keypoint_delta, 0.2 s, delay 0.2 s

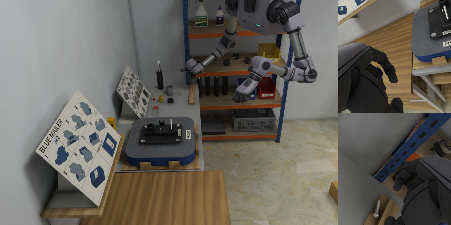R 94 1086 2219, 1 100 -2, 0 2 100, 26, tips 16 18 109, 23 74 110, 5 43 74, -11 40 66, -27 38 60. L 323 805 1355, 0 100 0, 90 0 44, 13, tips 16 -27 108, 23 -66 109, 5 -44 74, -11 -40 66, -27 -38 59. Base. Camera 1143, -4 52 85, 100 7 0

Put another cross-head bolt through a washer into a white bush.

R504501505500500500501498509t500500500i500499500m500500500r500500500l500500500 L500500500t500499500i500500500m500500500r500500500l500500500 B500500500
